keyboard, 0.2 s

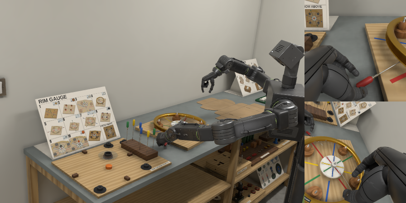R 359 535 1906, -2 99 -11, -100 -2 -5, 15, tips 12 20 104, 12 59 106, 5 36 62, -8 34 55, -18 33 50. L 119 763 1639, 25 78 57, 92 -1 -39, 13, tips 13 -21 105, 13 -58 106, 6 -37 62, -9 -34 55, -18 -33 50. Base. Camera 787, 2 31 95, 100 -7 0

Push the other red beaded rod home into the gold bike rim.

R> x1 L> x1
